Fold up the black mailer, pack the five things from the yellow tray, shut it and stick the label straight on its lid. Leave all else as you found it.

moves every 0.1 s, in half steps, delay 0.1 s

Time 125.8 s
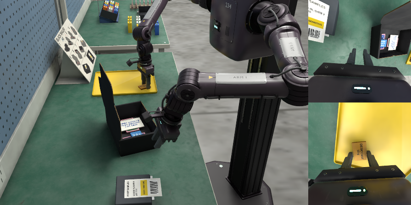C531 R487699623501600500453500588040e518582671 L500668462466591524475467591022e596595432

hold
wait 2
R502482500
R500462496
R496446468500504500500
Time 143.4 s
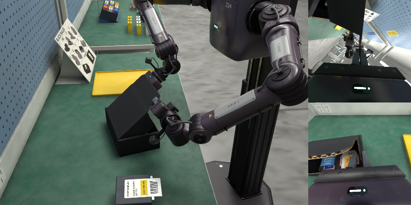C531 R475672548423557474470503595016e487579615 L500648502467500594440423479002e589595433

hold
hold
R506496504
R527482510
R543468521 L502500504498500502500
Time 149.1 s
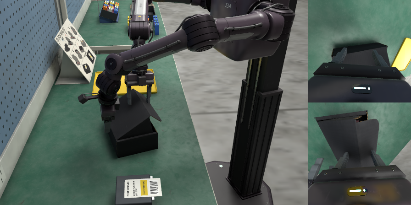C531 R483667526496598480594510533070e487573609 L451672500485595528476469592080e535573470

L498560524487492483500e471580610
L509572513e492576560
L520552503e503540510
L526522504500500502500e505508482
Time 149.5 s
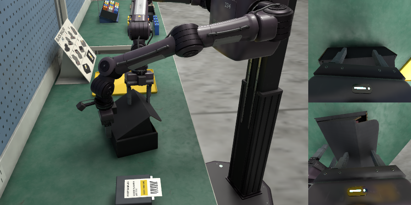C531 R483667526497598480594510533069e487573609 L451686505495598520468480592080e528586491

L524504506e507498480
L526504508
hold
hold
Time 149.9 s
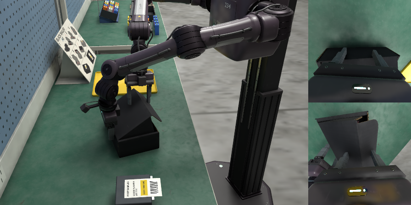C531 R483667526497598481594509533070e487573609 L453687505492598519467479592080e529585486

hold
R496500500
R488502495497498508500
R478504493495496514500
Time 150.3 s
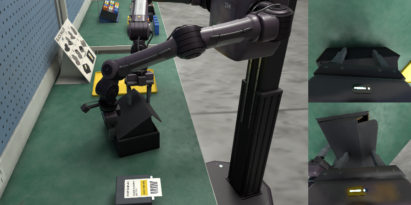C531 R483667526496598481594510533070e487573609 L453687505492598519466479592080e529585486

R480504493495498516500
R484504495495500514500
R488510497495500510500
R488514497
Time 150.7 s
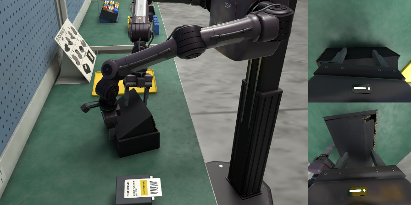C531 R479669525488597477592519534070e487574609 L453687505492598519466479592080e529585486

R492516497
R498516500
R500518500
R502522500
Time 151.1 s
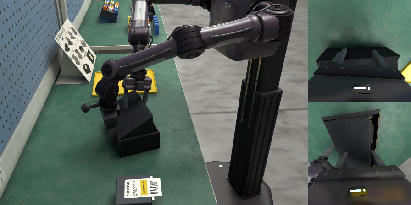C531 R478672525488596477592520534070e487576609 L453687505492598519467479592080e529585486

R504526502
R508526505502498498500
R516512507505500486500
R525498510510500475500 L510500505
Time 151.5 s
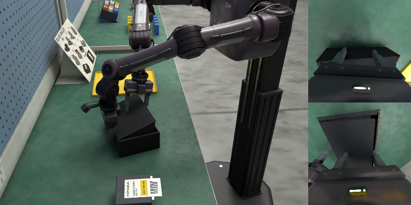C531 R479676525488597477592520534071e487578609 L453687505492598519466479592080e529585486

R527498512512500469500 L490484493500500498500
R521504509512500467500 L469464476500498500460
R516512507512500469500 L484456465508498503460
R510516503510500475508 L513458457514500505460
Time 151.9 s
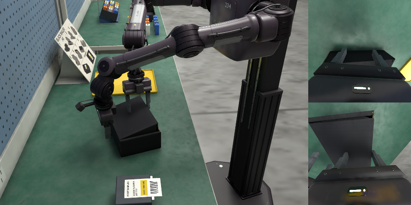C531 R483675526507598484594499535072e487579606 L449682502493598520466478592080e528586490

R508522503507500482500 L523460447516500507500
R506524502 L525462450518500507460
R504522502 L523462451518500505472
R504514502502500498500 L521462457518500505500
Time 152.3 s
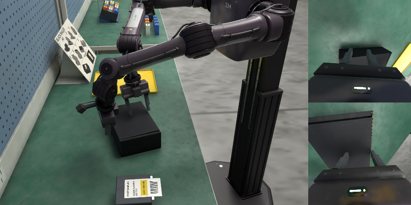C531 R483679526516598487593489534069e488581602 L453674491488594532467466588036e533579472

L516476477
R504506502
R504506502
L502500502500500500500
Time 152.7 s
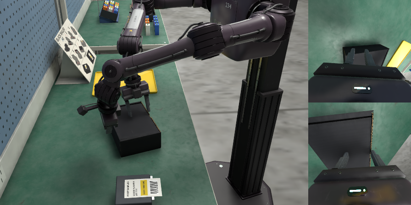C531 R483680526516598488593489534070e488582601 L455669486486592538468460586030e538577464

hold
hold
hold
hold
R504472502 L520492473517492513500
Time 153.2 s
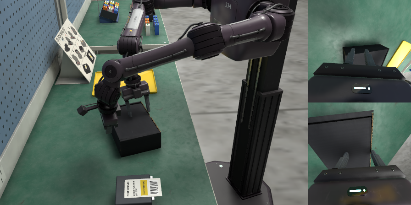C531 R483680526516598488593489534070e488582601 L455670486486592538468460586030e538577464

R504438502500498498460 L537484446533482524500
R504438498498482502460 L555484429538478530500
R502464502497458510460e501462490 L569494430538482530500
R494482508497446514461 L573502430536484528500
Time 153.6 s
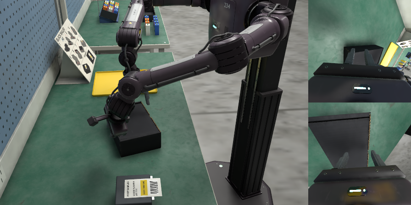C531 R483671527516598488591490540065e487577603 L461668477468579552467439572030e556581444

R487490513497444514500 L572504434535484524500
R483494517495442514500 L572504432533482520500
R479492517495442516500 L573502430531480518500
R479488517495444516500 L575502429527480516500
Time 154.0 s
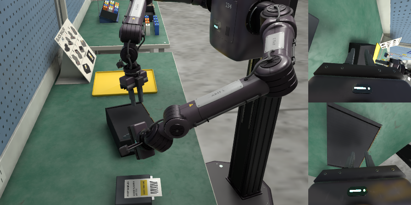C531 R481668528510599491566500575027e488570602 L477668461448556564472418549030e582590433

R481486517495444514500 L575502425525480514500
R479484519495444514500 L575500425525478512500
R477484521495442514500e505468508 L573498422524474508500
R477482519495442514500 L571496422520472507500
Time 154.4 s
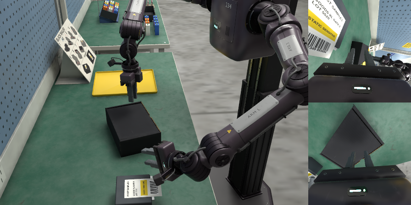C531 R476665532503600491528508596026e488565605 L494669444432537564475407527030e601594431

R477478517495444514500 L571496420520472507500
R477476519493444516500 L567500420520468507500
R477474517493444516500 L563504420519466509500
R485482513495460510500 L546504445516476507500
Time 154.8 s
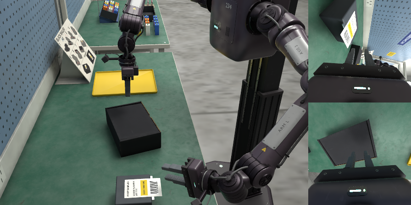C531 R470661535496599486482513598026e490558610 L509668425418524551476403508030e613596433

R496492506 L519504481
R500500504
hold
L500498502500498500500
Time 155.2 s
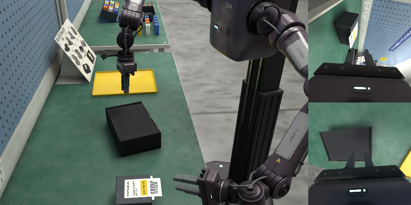C531 R468659536495598484465514593026e490556613 L515669418412519544479402499030e616600434

hold
L504498504
R504498502
hold
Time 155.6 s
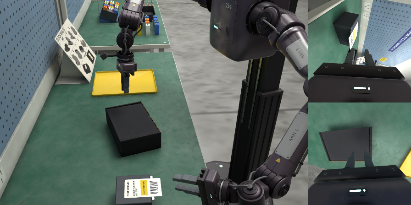C531 R468659536495599484465514593026e490556613 L515669418412519543479402498030e616600434

hold
L492520507
L481542513500502500500
L475550516
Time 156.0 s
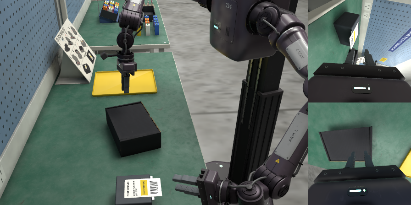C531 R468659536495599484465514593026e490556613 L514671418412519543479402498030e615602435

L473546516
L467530520
R502498504 L458512523498500500486
L467502520
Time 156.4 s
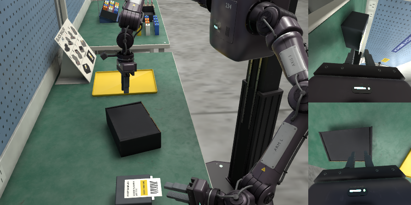C531 R468659536495599484465514593026e490556613 L507681421412518544479402498030e608611438

L479498515
L492498507
L498498504
hold
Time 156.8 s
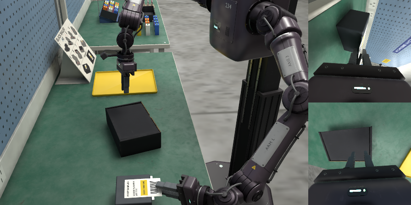C531 R468659537495599484465514593026e490556613 L502682424412519544478402499016e605612438

L502496504500500500484
hold
L502498502
hold
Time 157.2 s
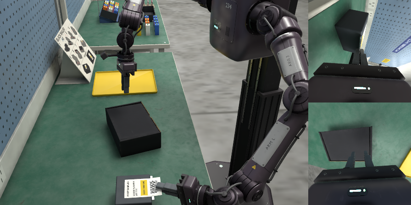C531 R468658537495598484465514593026e490555613 L501681424412518544480402499000e605611438

hold
hold
hold
L502496502
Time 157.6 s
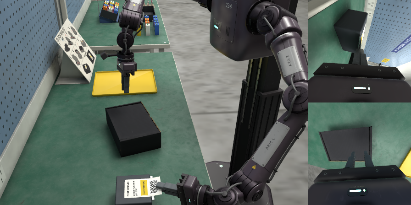C531 R468658537495598484465514593026e490556613 L502681424412517544480402499000e605612438

L502482502
L502454502500500498500
L501434510e515446479
L499442544500496500500e523448483
